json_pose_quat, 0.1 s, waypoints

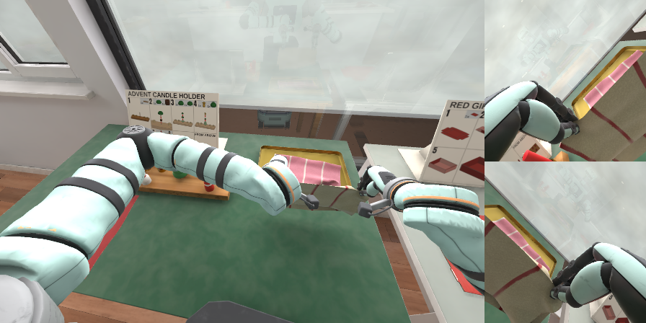R 494 -195 192, 28 2 -96, 96 6 28, 0, tips 12 27 105, 18 38 104, 2 39 105. L 481 22 191, 28 2 -96, -96 -6 -28, 0, tips 13 -30 104, 18 -39 104, 6 -39 104. Base. Head 15 38. Camera 153 21 589, 66 21 -72, 26 -97 -4
{"right": {"position": [0.494, -0.195, 0.192], "rotation": [0.095, 0.679, 0.720, 0.104], "gripper": 0.000, "thumb": [0.012, 0.027, 0.105], "index": [0.018, 0.038, 0.104], "middle": [0.002, 0.039, 0.105]}, "left": {"position": [0.481, 0.022, 0.191], "rotation": [0.103, -0.721, 0.679, -0.095], "gripper": 0.000, "thumb": [0.013, -0.030, 0.104], "index": [0.018, -0.039, 0.104], "middle": [0.006, -0.039, 0.104]}, "base": [0.000, 0.000, 0.000], "head": [0.263, 0.662]}

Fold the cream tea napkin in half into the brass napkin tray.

{"right": {"position": [0.514, -0.194, 0.193], "rotation": [0.094, 0.679, 0.721, 0.102], "thumb": [0.016, 0.057, 0.092], "index": [0.015, 0.022, 0.095], "middle": [0.005, 0.031, 0.100]}, "left": {"position": [0.501, 0.024, 0.192], "rotation": [0.101, -0.721, 0.679, -0.094], "thumb": [0.016, -0.057, 0.092], "index": [0.015, -0.023, 0.096], "middle": [0.004, -0.033, 0.100]}, "base": [0.000, -0.001, 0.000], "head": [0.265, 0.662]}
